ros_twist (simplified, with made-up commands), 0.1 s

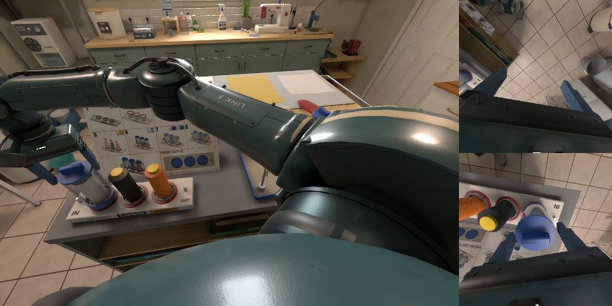R 564 33 1052, 0 1 -100, 25 97 1, 84. L 330 419 1206, 0 0 -100, 0 100 0, 110. Base. Head -45 46. Camera 87 -57 1404, 49 -49 -72, -71 -71 0

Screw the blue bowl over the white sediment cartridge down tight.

right_twist: {linear: {x: -0.004, y: 0.007, z: 0.001}, angular: {x: -0.03, y: -0.07, z: 1.91}}
right_gripper: {position: 0.084}
left_twist: {linear: {x: 0.000, y: 0.000, z: 0.000}, angular: {x: 0.00, y: 0.00, z: 0.00}}
left_gripper: {position: 0.110}
cmd_vel: {linear: {x: 0.000, y: 0.000}, angular: {z: 0.00}}
head: {pan: 0.00, tilt: 0.00}
